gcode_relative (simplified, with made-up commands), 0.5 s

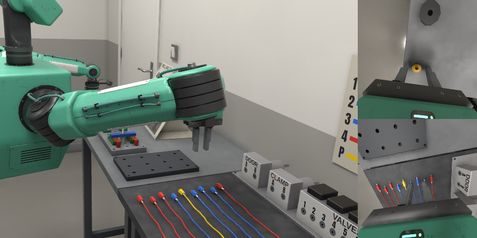R 492 -319 135, 0 0 -100, 98 -20 0, 26. L 514 552 14, 0 0 -100, -20 -98 0, 47. Base. Camera -220 -1151 549, 57 77 -29, 81 -58 6

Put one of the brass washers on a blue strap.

T2 G91 G1 X0.1 Y0.1 Z-0.5 A0.0 B0.0 C0.0 S13.0
